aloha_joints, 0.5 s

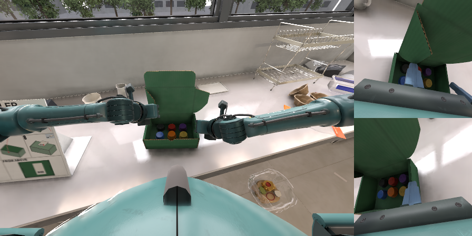R joints 95 44 -118 130 26 -60 110, 453 -101 920, 67 25 -70, 11 -96 -24, 0. L joints 79 47 -90 128 36 -69 91, 481 101 969, 69 -23 -69, -8 -97 24, 0. Torso joints 394. Base. Head 0 46. Camera 110 0 1324, 70 0 -72, 0 -100 0
[1.378, 0.814, -1.571, 2.226, 0.625, -1.211, 1.583, 0.00, 1.651, 0.762, -2.066, 2.271, 0.452, -1.040, 1.922, 0.00, 0.394, 0.000, 0.000, 0.000, 0.001, 0.800]

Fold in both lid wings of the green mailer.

[1.328, 0.979, -1.606, 2.214, 0.628, -1.044, 1.489, 0.00, 1.901, 0.938, -2.126, 2.112, 1.158, -0.648, 1.367, 0.00, 0.395, 0.000, 0.000, 0.000, 0.001, 0.800]
